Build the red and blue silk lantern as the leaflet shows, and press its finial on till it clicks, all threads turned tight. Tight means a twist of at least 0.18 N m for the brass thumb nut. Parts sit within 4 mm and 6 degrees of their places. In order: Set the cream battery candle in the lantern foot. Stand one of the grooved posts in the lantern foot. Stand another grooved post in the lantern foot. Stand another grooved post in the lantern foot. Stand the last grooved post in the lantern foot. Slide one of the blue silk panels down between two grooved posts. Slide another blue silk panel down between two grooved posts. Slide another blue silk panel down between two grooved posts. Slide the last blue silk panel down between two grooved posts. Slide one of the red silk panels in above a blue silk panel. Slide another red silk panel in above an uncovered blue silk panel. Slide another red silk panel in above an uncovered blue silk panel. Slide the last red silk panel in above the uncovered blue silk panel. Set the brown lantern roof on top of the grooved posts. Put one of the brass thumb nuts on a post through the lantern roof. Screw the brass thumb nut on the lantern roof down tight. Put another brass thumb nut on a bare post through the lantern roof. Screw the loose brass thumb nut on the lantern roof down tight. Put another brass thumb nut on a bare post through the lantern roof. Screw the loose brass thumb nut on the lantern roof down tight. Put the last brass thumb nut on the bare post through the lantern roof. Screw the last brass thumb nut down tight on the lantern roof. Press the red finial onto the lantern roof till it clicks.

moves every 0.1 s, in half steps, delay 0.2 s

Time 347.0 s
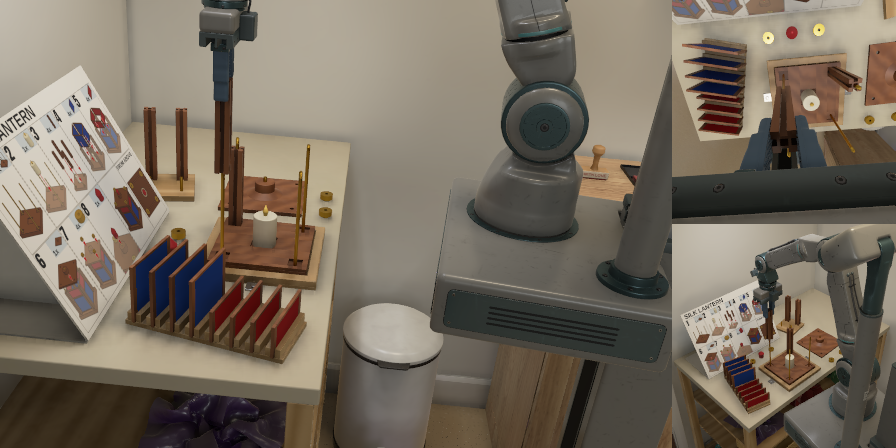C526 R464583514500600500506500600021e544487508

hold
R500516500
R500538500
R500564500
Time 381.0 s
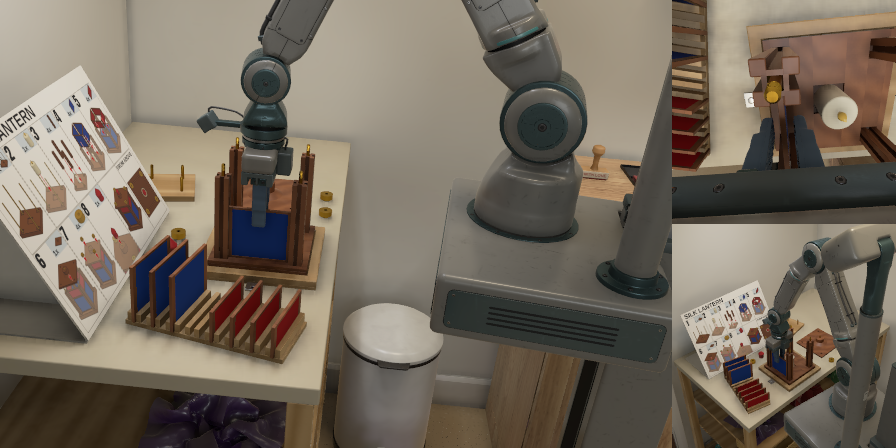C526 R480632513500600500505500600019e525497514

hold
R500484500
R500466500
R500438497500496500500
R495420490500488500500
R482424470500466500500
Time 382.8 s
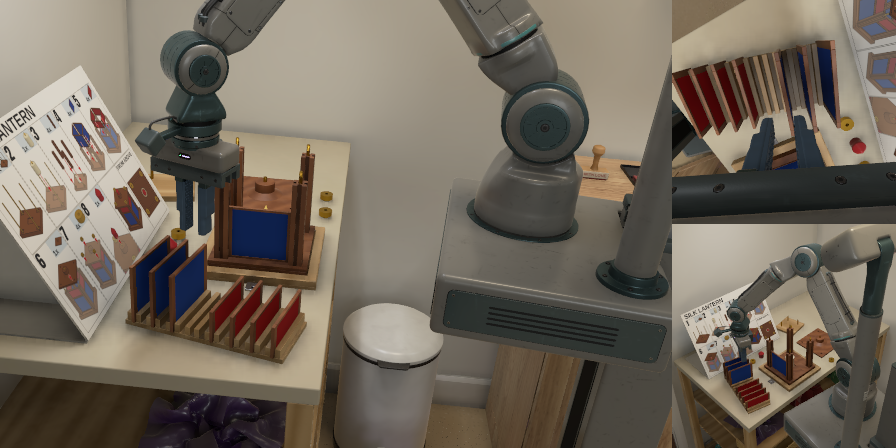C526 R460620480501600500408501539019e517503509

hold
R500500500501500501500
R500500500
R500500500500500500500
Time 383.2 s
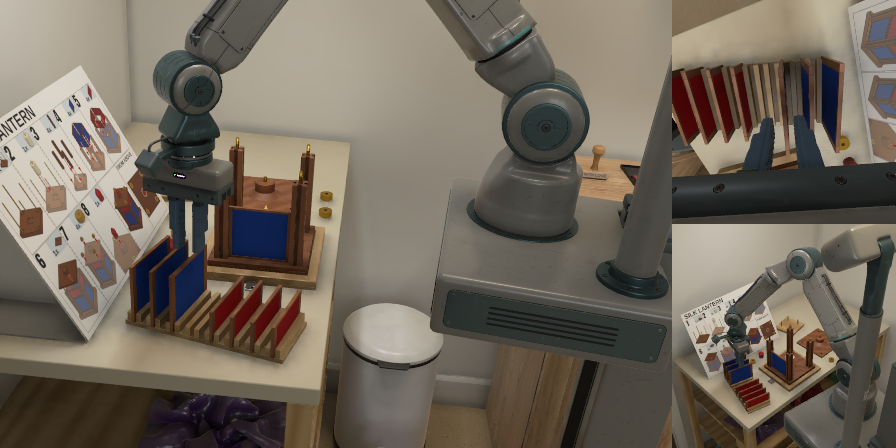C526 R458626477500600499404500529019e513506509

R501502501
R500510500
R500522500
R500534500
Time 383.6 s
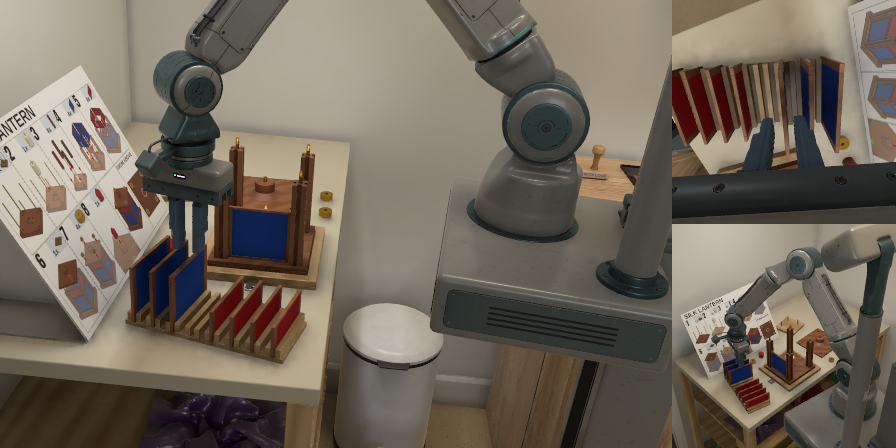C526 R458626477500600500404500528019e513506509

R500540500
R500534500
R500526500
hold
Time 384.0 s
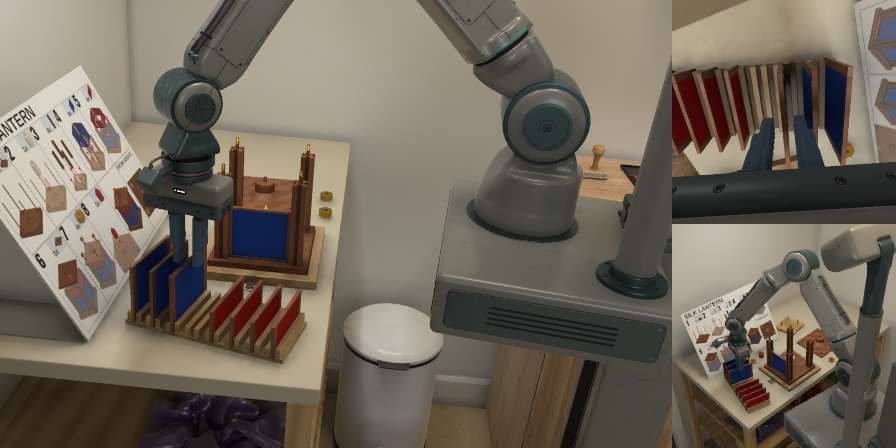C526 R458633477500600500404500528019e510509508

R500504500
hold
R501500501500500500481
hold
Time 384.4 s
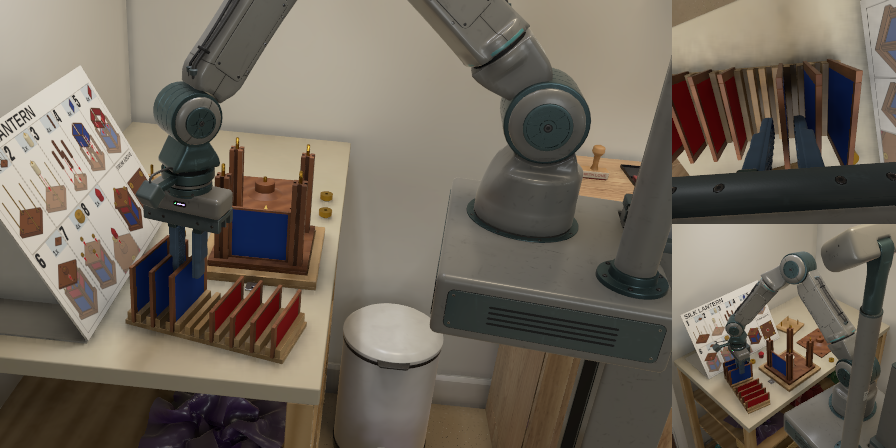C526 R458636477500600500404500528019e508511507

hold
hold
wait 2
R500482500
R499462501
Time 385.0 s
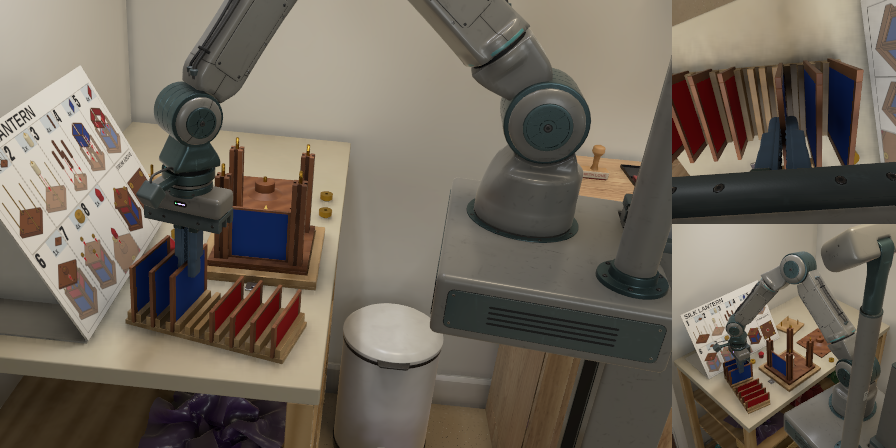C526 R458636477500600500404500528004e508511507

R500434506
R502412513
R505396527500496500500
R507388542500494500500
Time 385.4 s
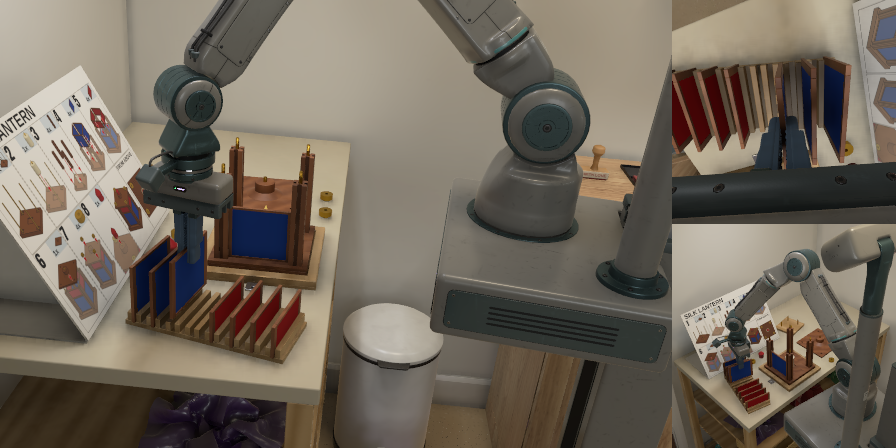C526 R458628477500600500404500529004e512507509

R509386552499492499500
R508390559499492499500
R510398569501490499500
R512408582501490499500
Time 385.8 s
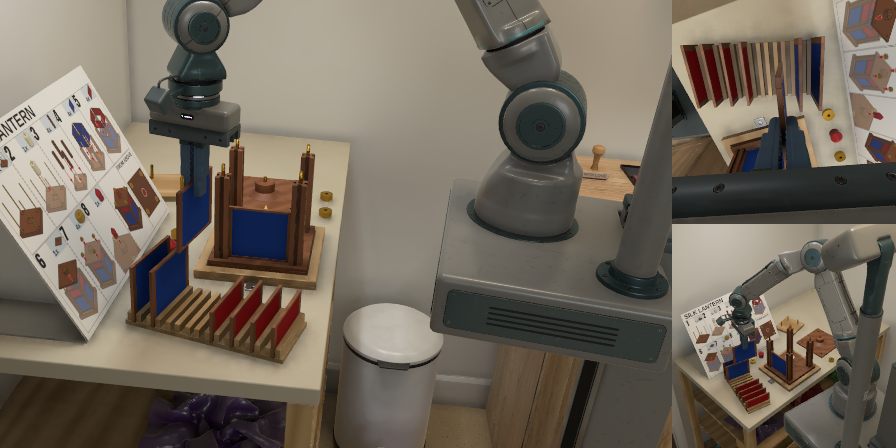C526 R460605485500600499403500525004e527496514

R517428597500488500500
R517450611500486500500
R519480618500484500500
R517506617500484497500e517502540
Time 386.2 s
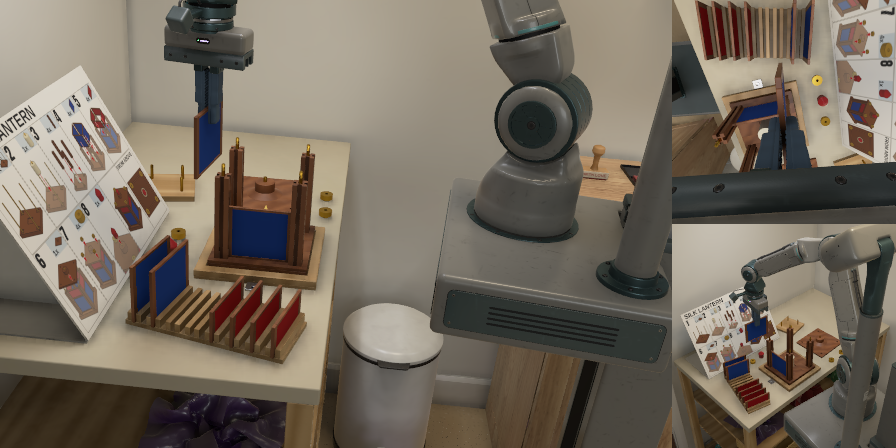C526 R462587500500600500402500518004e540490518

R513536589501488499500e499510543
R508558556500492500500
R504558522
R502542507
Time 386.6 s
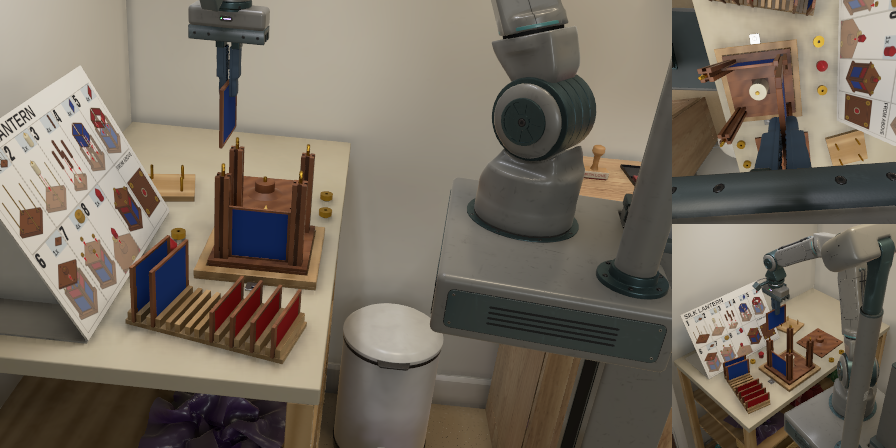C526 R465584524501600499400501507004e544490525

R500520500
hold
hold
hold
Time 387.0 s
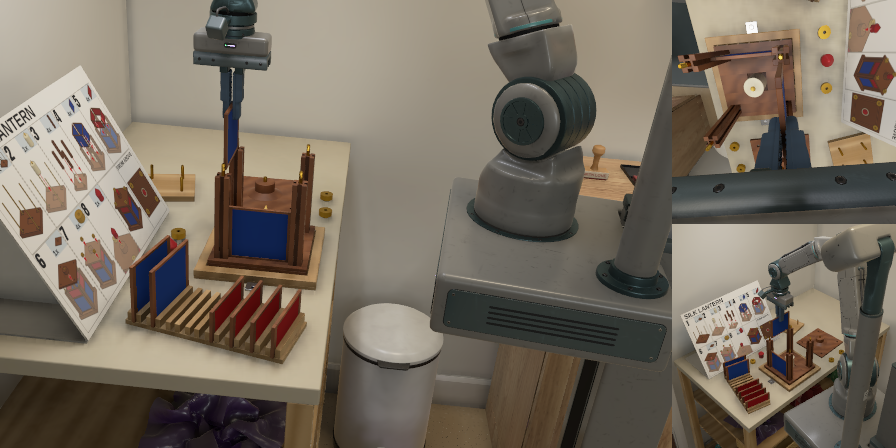C526 R466595529500600499400500505004e541492529

R500502500
R500504500
R500506500501500501500
R500508500
R500510500
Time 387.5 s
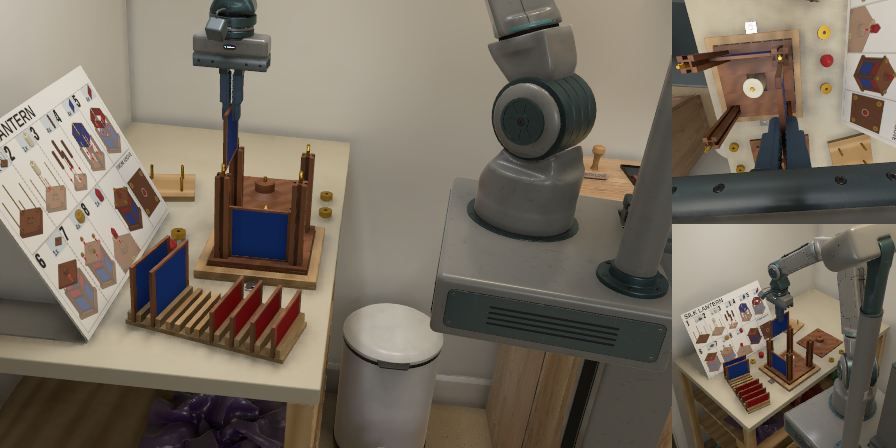C526 R466596529500600499400500505004e541492529

R500512500
R500512500
R500510500
R500506500
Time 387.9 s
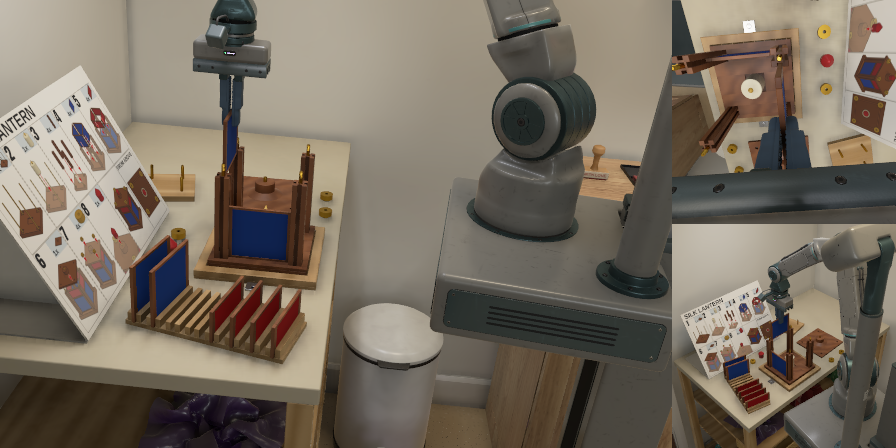C526 R466598529500600500400500505004e540492529

hold
hold
R500502500
R500514500
R500530500
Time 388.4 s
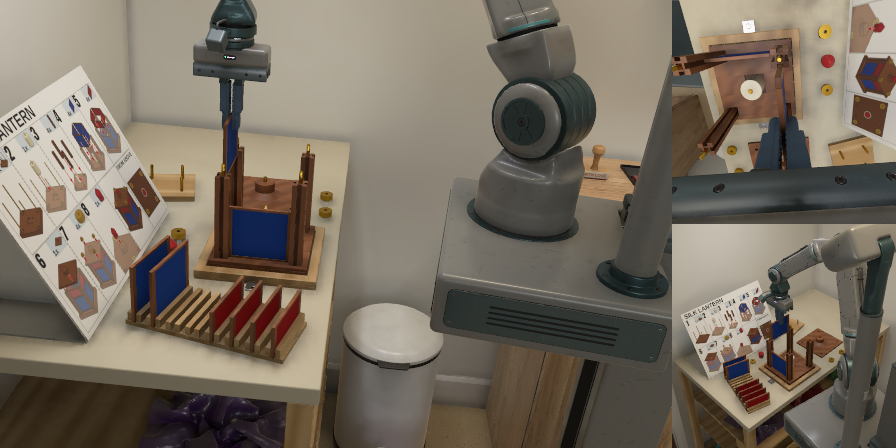C526 R466599529500600500400500505004e540493529

R500554500
R500572500
R500582500
R500584500
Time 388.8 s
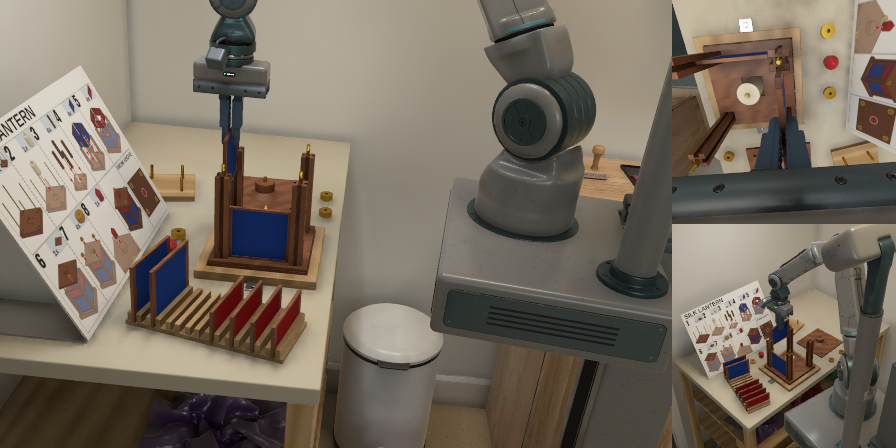C526 R466608529500600500400500505004e537495531

R501582499
R500574500
R500556500
R500536500
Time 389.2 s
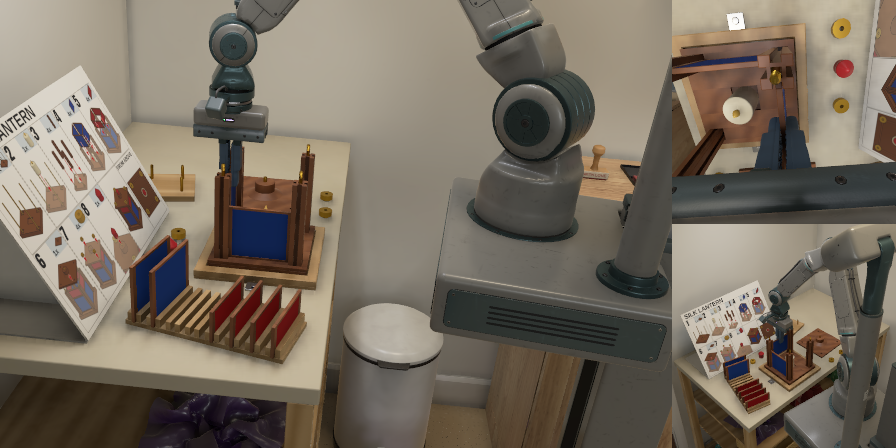C526 R466625529500600500400500505004e527502535

R501516501
R501504501
hold
hold
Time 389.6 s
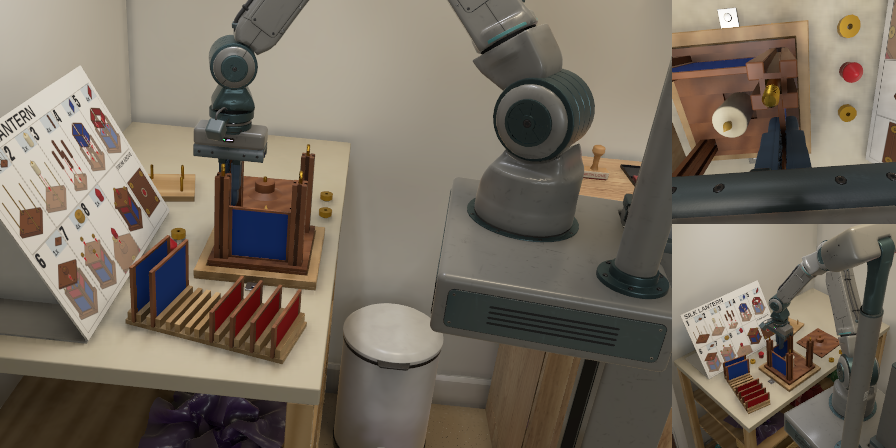C526 R466632529499600500400499505004e523506536

R500500500
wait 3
R500500500500500500515
hold
hold
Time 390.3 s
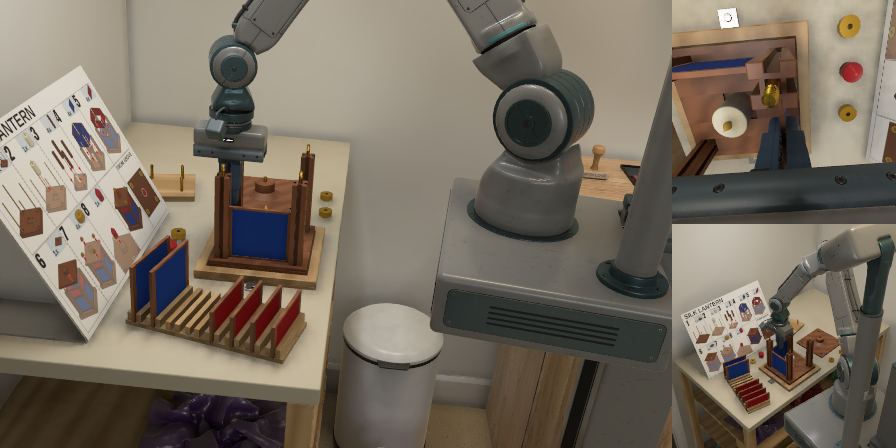C526 R465632529500600500400500505004e523506536

hold
hold
hold
hold
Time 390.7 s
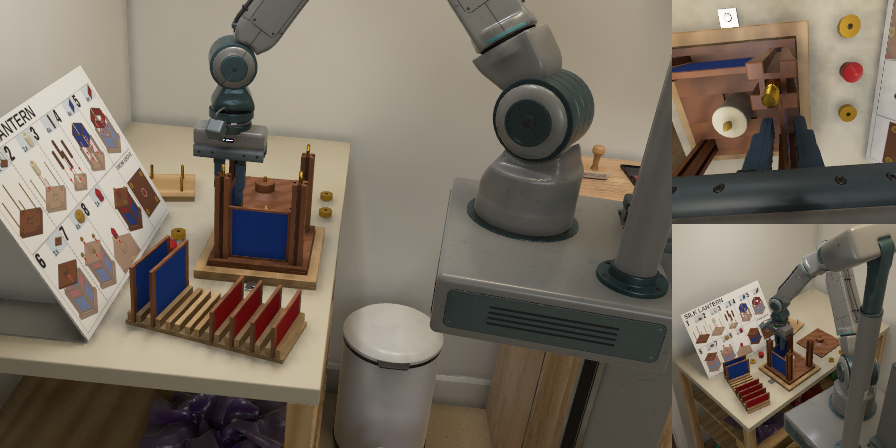C526 R465632529500600500400500505019e523506536

R500486500
R500466500
R501438499
R498416493500502500500
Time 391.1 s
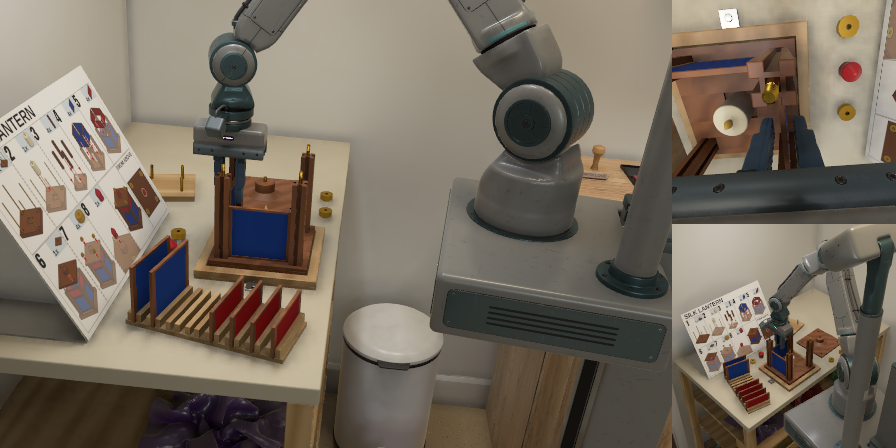C526 R465630529500600500400500505019e523506535

R492404471500504500500
R482406446500508500500
R474436416499510499500
R469472398499514499500
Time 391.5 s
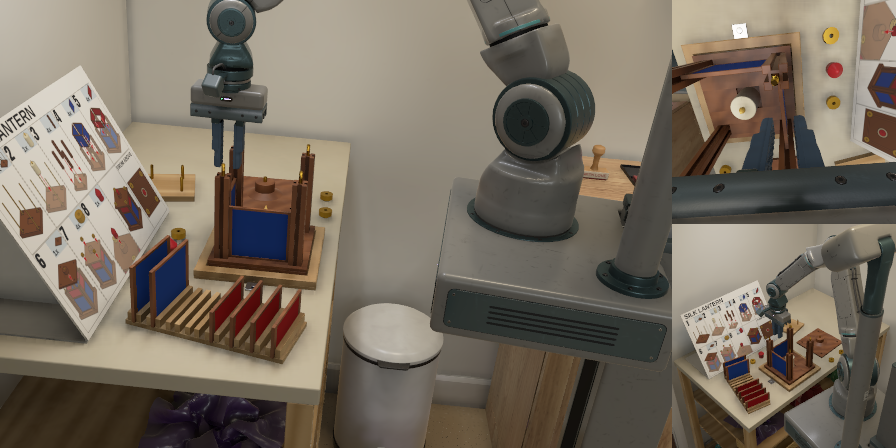C526 R465614526499600500400499506019e532498532

R466510390500516500500
R464534388500516500500
R466550392500514500500
R466554398500514500500
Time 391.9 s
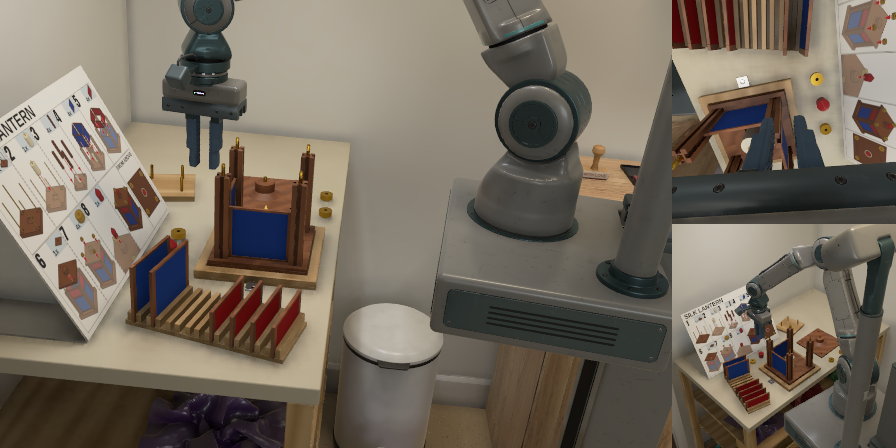C526 R458608503500600500402500518019e529497522

R474558413500512500500
R482558434500508500500
R489548462
R495536485499502501500
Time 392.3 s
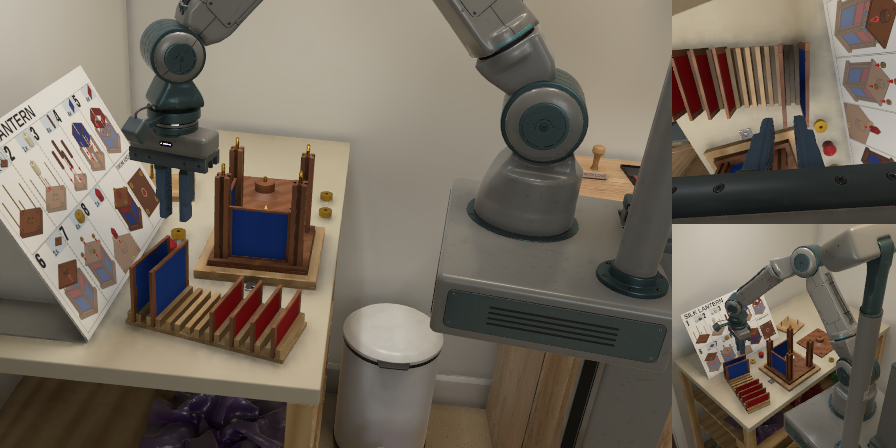C526 R452620483500600500404500527019e516504512

R497518497
R500506500
hold
hold
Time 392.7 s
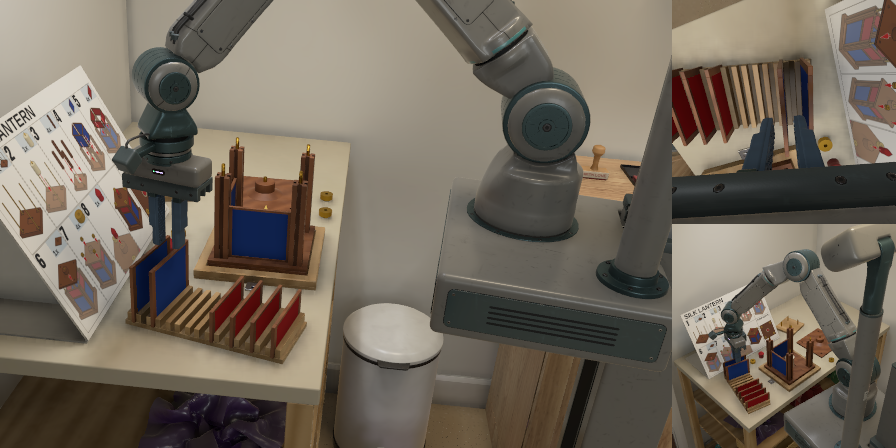C526 R451626479500600500404500528019e510509509

R500510500
R500522500
R500534500
R500540500
R501536501
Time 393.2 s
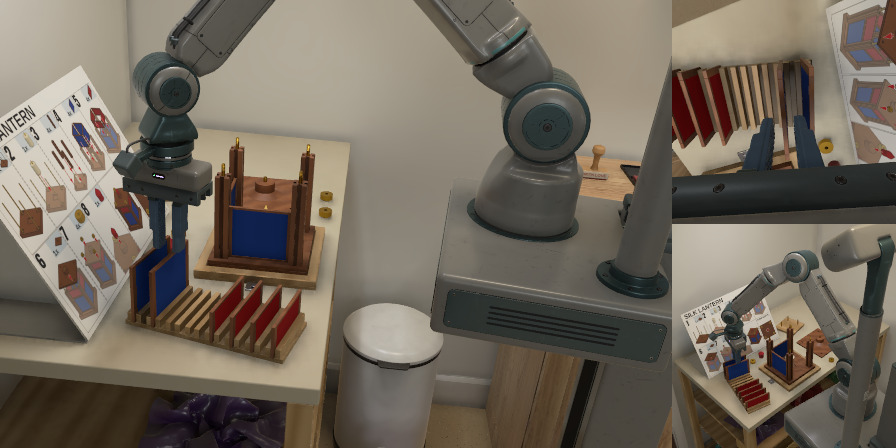C526 R451628479500600500404500528019e509510509

R500526500
hold
R500504500
hold
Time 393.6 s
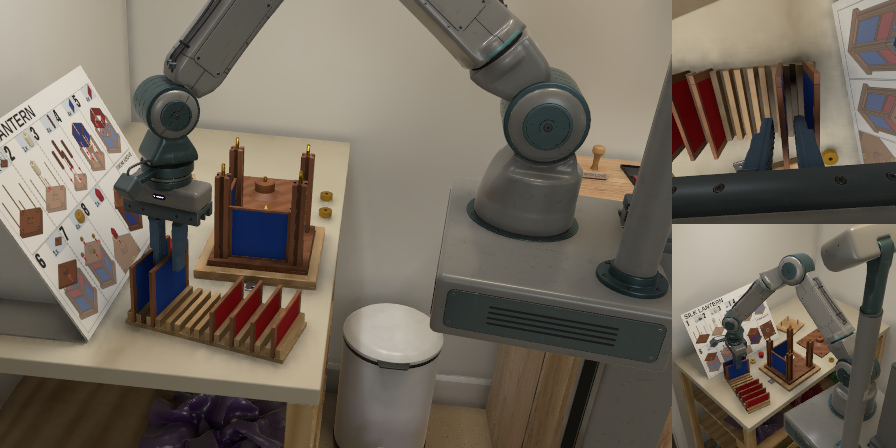C526 R451636479500600500404500528019e506514508

R500500500500500500481
hold
hold
hold
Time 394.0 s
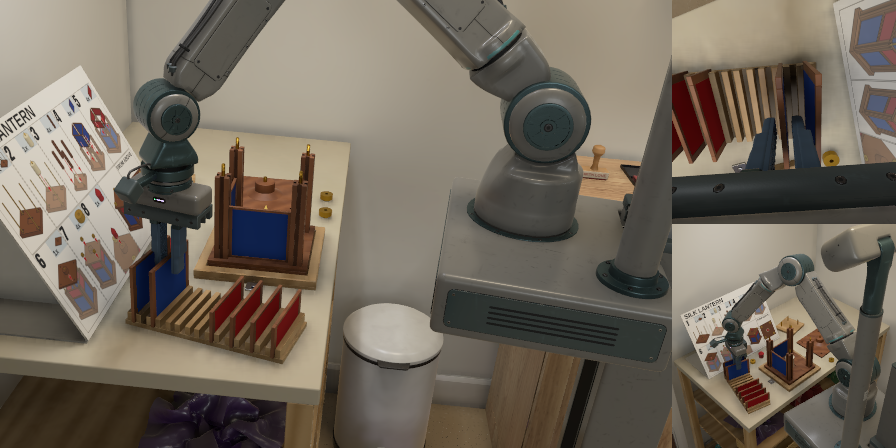C526 R451636479500600500404500528015e505514508

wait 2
R500482500
R501462501
R504436504
R509416511
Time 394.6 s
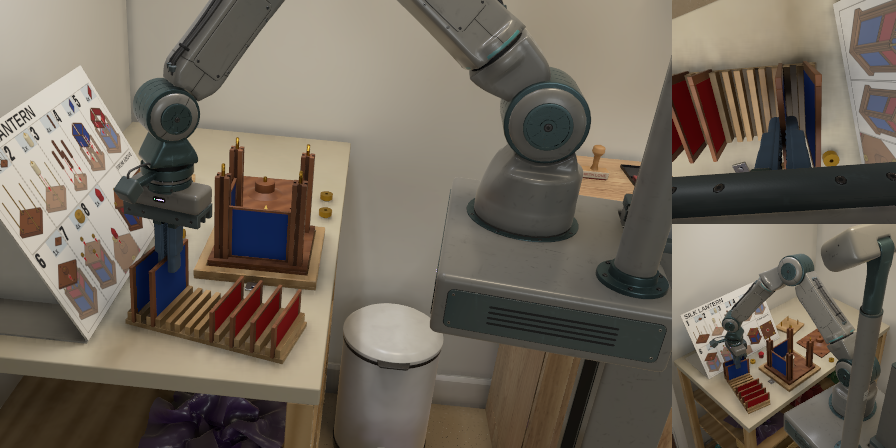C526 R451636479500600500404500528004e506514508

R521398522500498500500
R534392534501494499500
R543392545501494499500
R549398550499492499500
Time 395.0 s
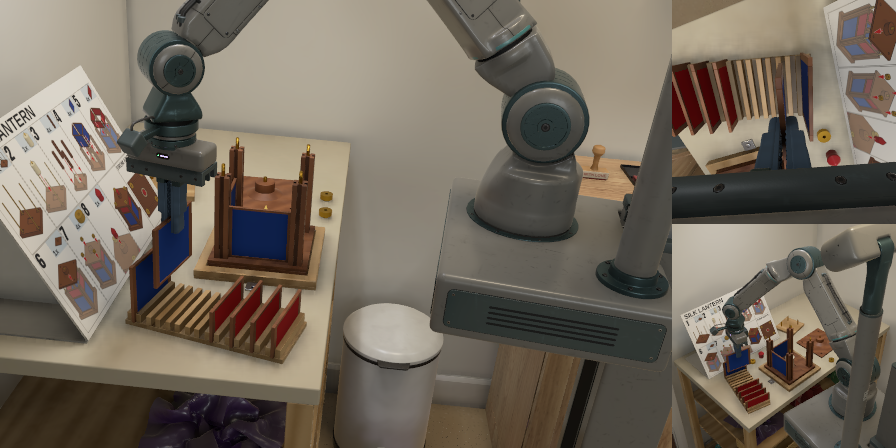C526 R453618481499600500404499528004e516504510

R555406559499492499500
R564418567500490500500
R572434575500490500500
R577450582501488499500
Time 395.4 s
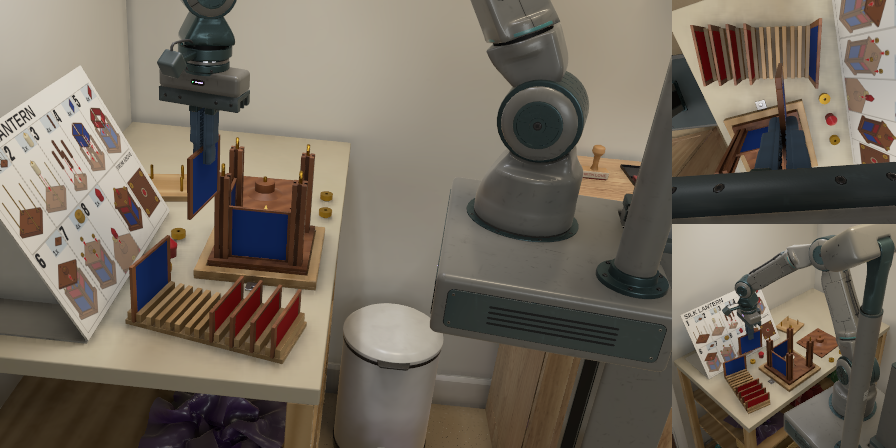C526 R463596492499600499402500522004e535491514

R581466586500488497500
R584478589499488499500
R586486590500488500500
R580494585501486499500
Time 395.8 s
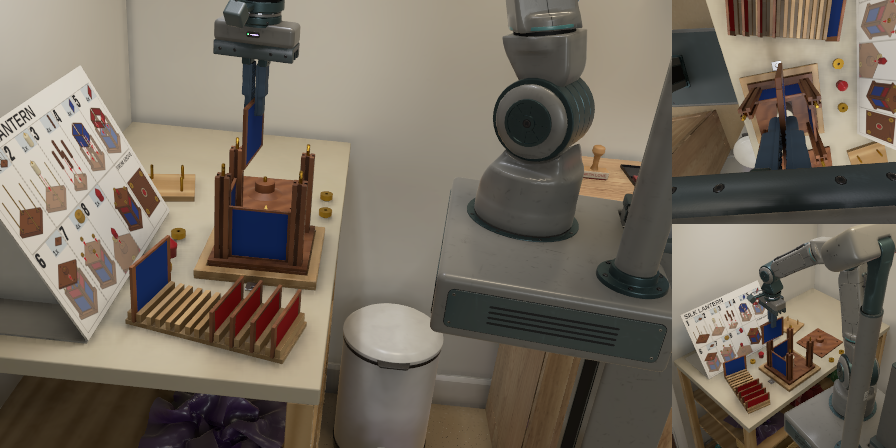C526 R479585509500600499401500514004e556483512

R555528559501490499500
R527562530
R507562510
R501542501
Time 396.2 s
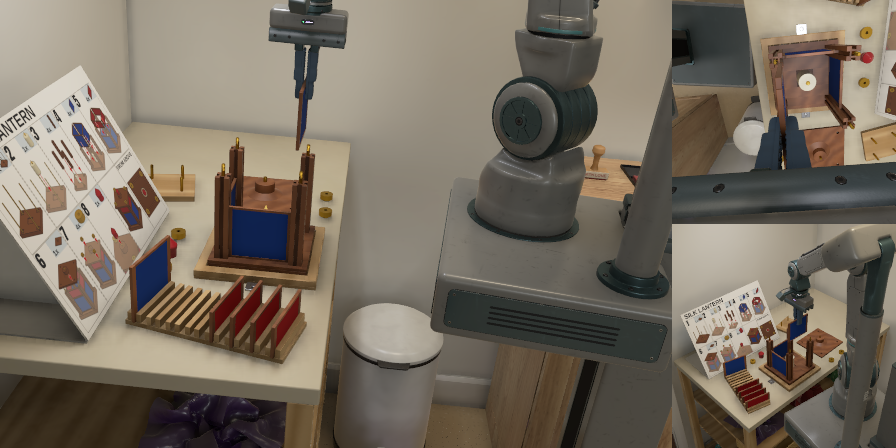C526 R494584525499600499400499506004e567481507

R500520500
hold
hold
hold
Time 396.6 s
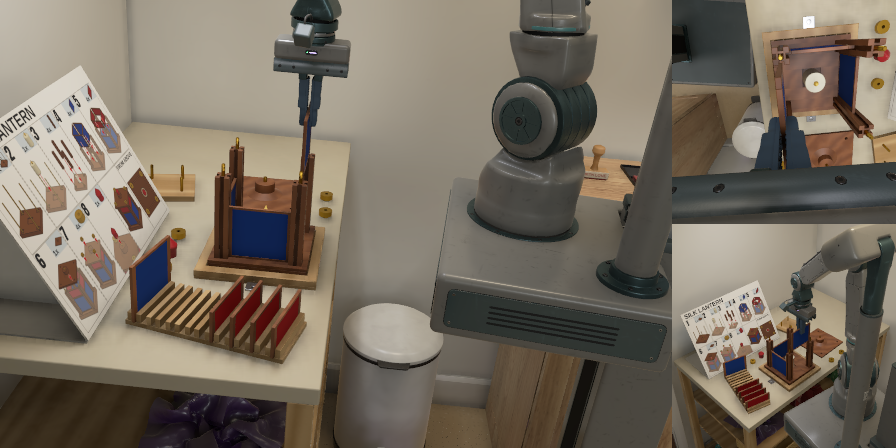C526 R496595527500600499400500505004e563482511

R500500500
R500504500
R500506500
R500508500
R500510500
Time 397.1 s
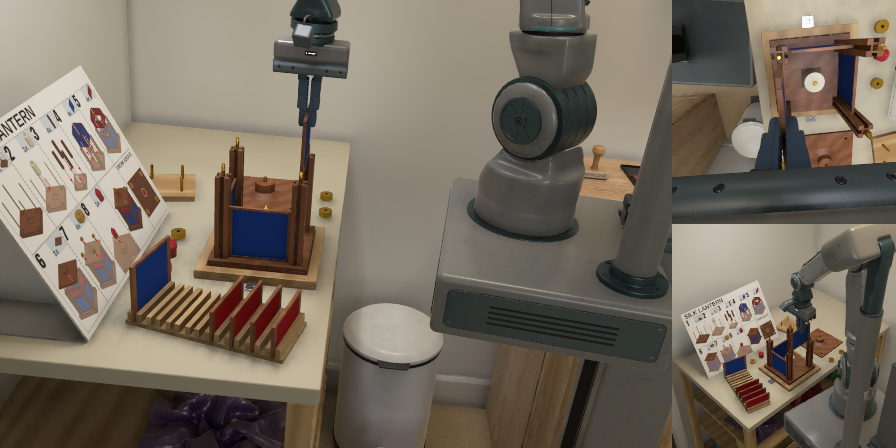C526 R495595527500600499400500505004e563482511

R500512500
R500512500500498500500
R500512500
R500508500
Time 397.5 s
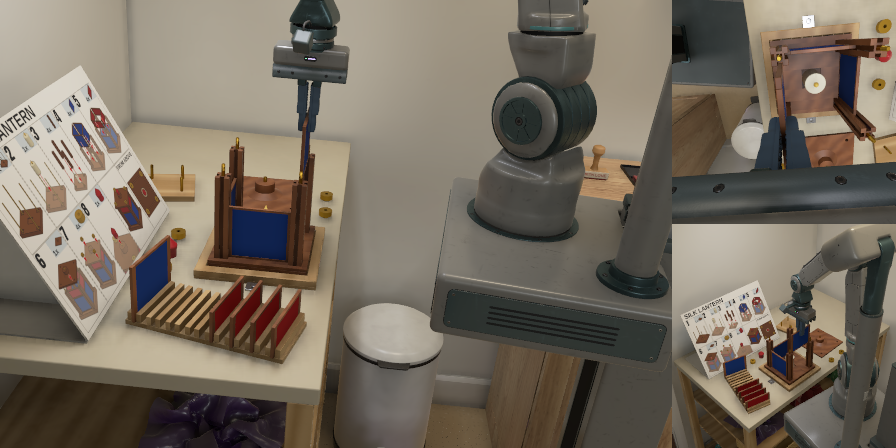C526 R495597527500600499400500505004e561482513

hold
hold
R501502499
R500516500
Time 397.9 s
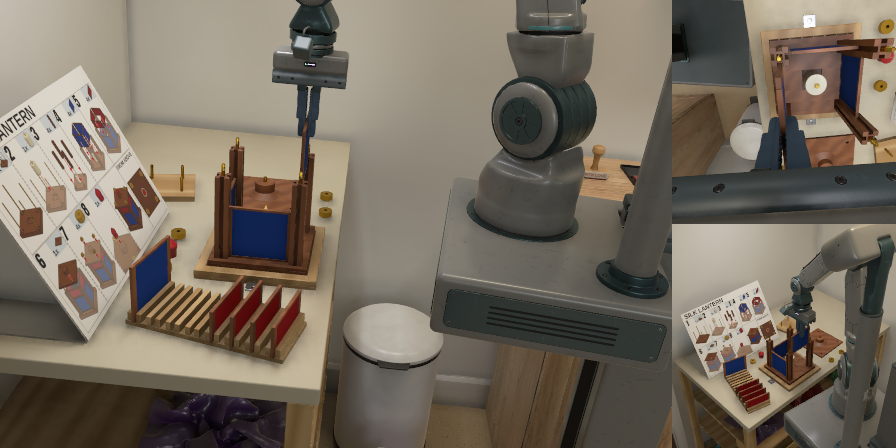C526 R495599527500600499400500504004e560482513

R500532500
R499552501
R500570500
R500582500
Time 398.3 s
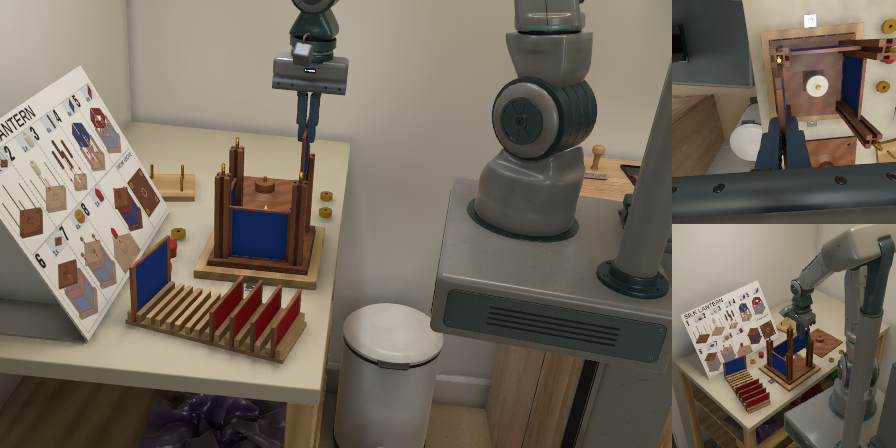C526 R496601527500600499400500504004e558483515

R500586500
R501582499
R500574500
R500554500
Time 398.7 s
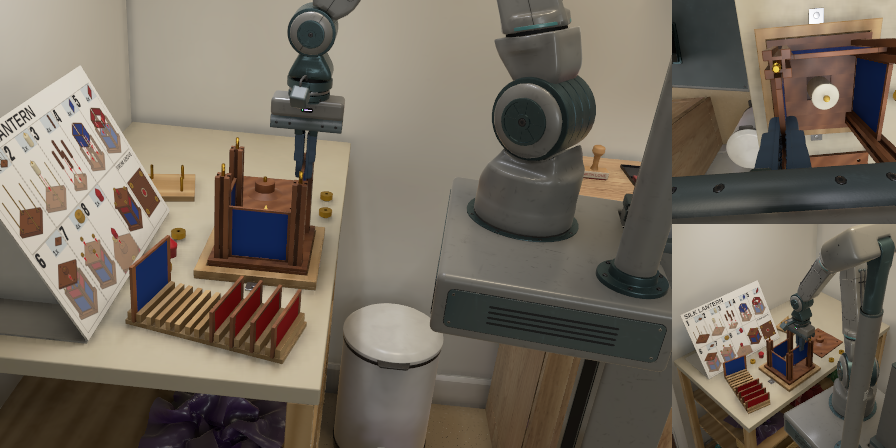C526 R495619527500600499400500504004e546488524

R500536500
R500516500
hold
hold
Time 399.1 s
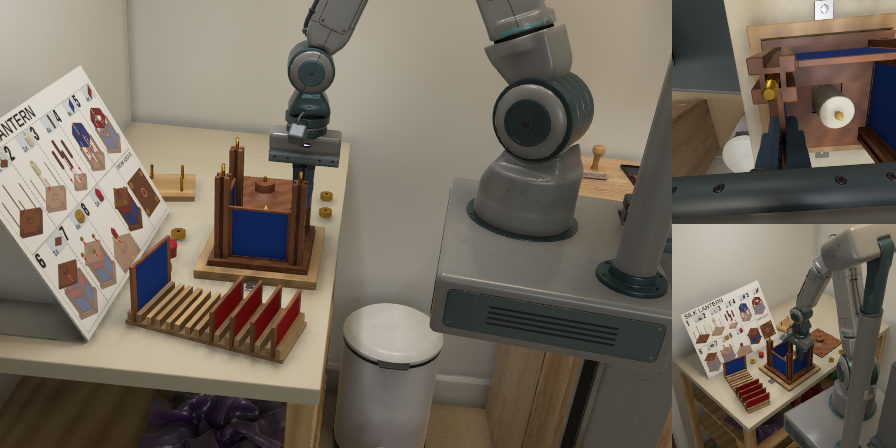C526 R495632527500600499400500504004e535494528

hold
R500500500
hold
hold
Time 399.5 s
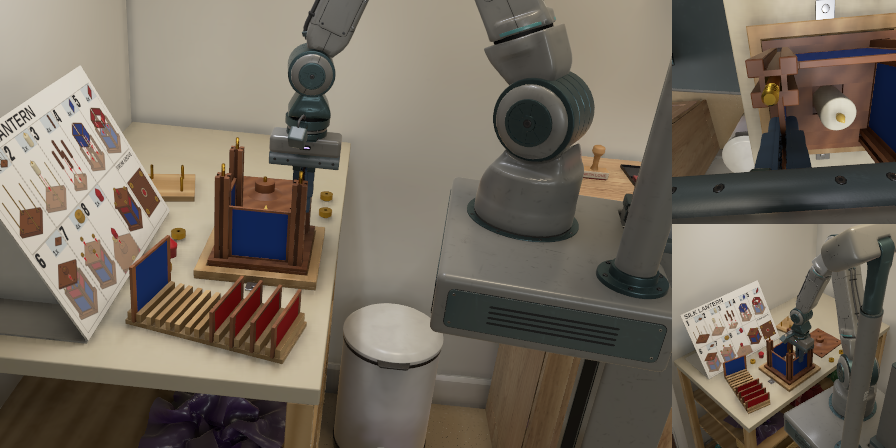C526 R495632527500600499400500504004e535495528

hold
R500500500500500500515
hold
hold
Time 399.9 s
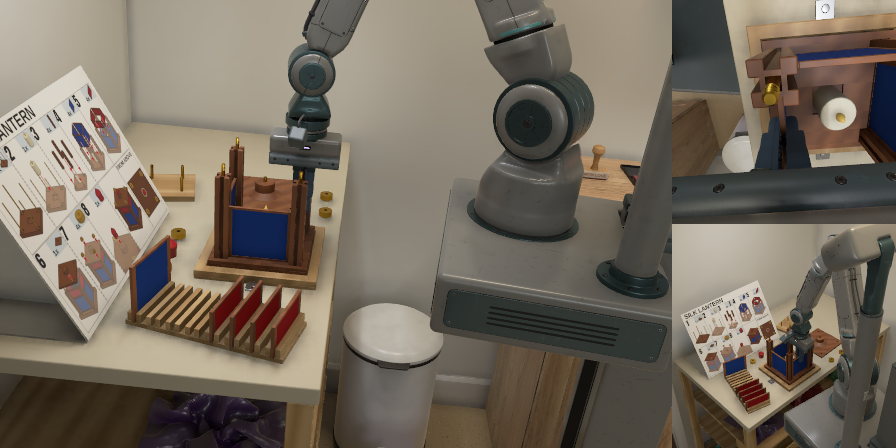C526 R495632527500600499400500504004e535495528

hold
hold
hold
R500484500
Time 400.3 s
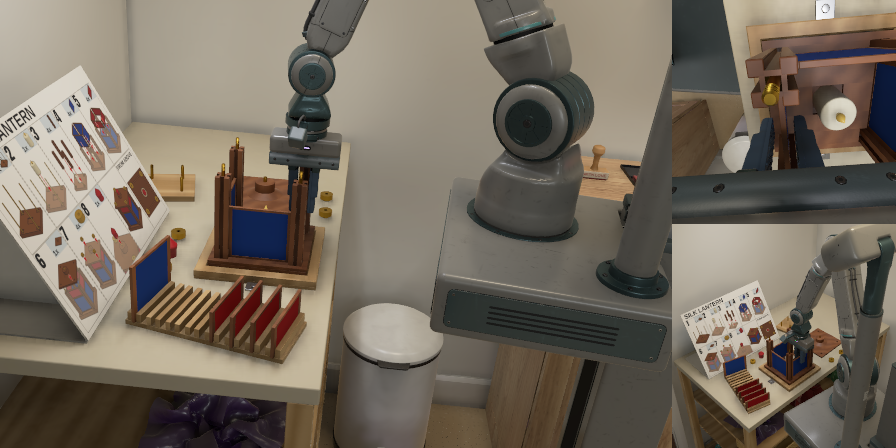C526 R495632527500600499400500504019e535495528

R500466500
R500440500
R494422495500502500500
R471416476500504500500
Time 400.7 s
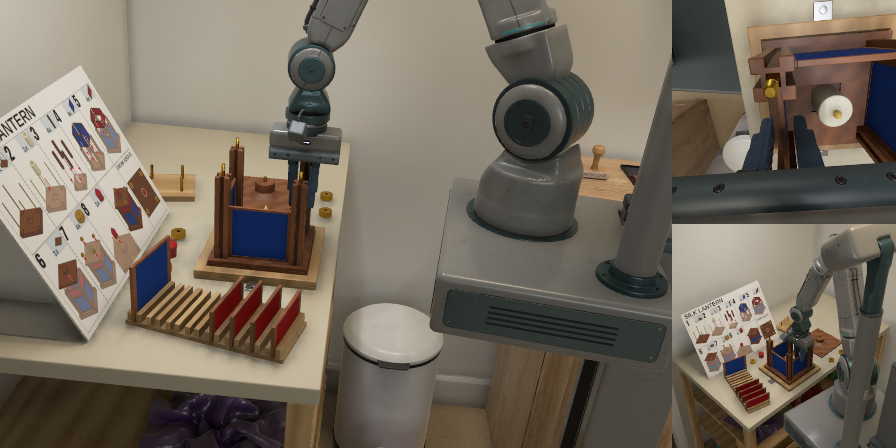C526 R495629527500600499400500504019e538493527

R443424453500508500500
R422454434499510499500
R412484424499512499500
R408502420500512500500
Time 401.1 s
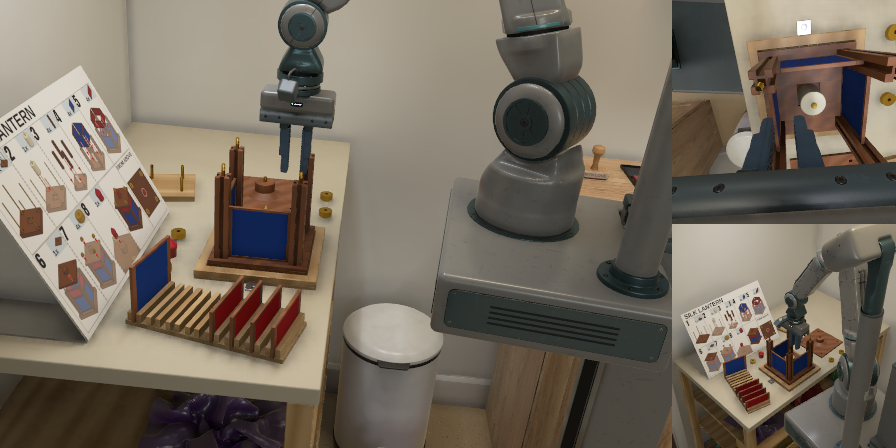C526 R489612522499600500400499508019e548487520

R406508419500512500500
R409516419500512500500
R411524423500512500500
R412532424501512501500
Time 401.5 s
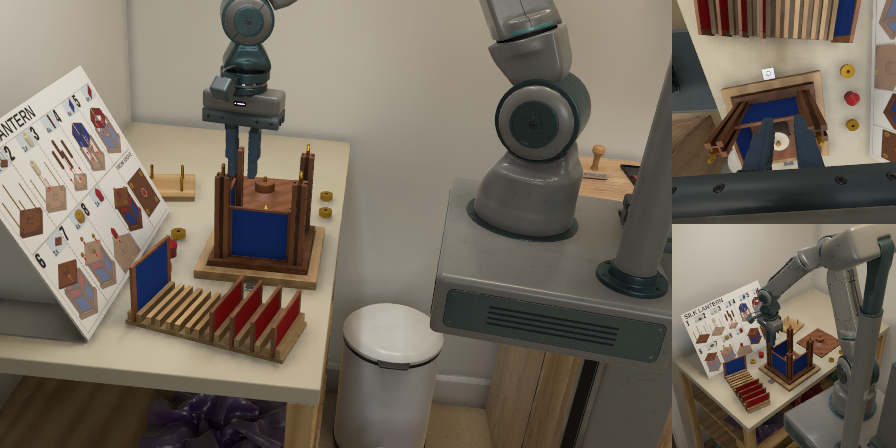C526 R473610507500600499401500515019e534492517

R415536427501510501500
R428542439499508501500
R444546454499508501500
R468542473
